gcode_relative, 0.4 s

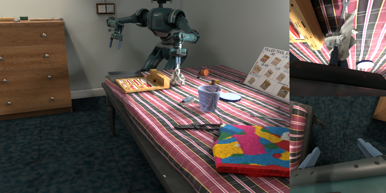R 444 -195 178, 34 0 -94, 0 -100 0, 110. L 535 592 142, 26 25 -93, -70 72 0, 2. Base. Camera 2015 1657 575, -69 -64 -34, -68 73 0

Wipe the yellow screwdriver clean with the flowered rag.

T2 G91 G1 X-86.8 Y-50.6 Z12.7 A-5.9 B6.0 C-1.5 S0.0
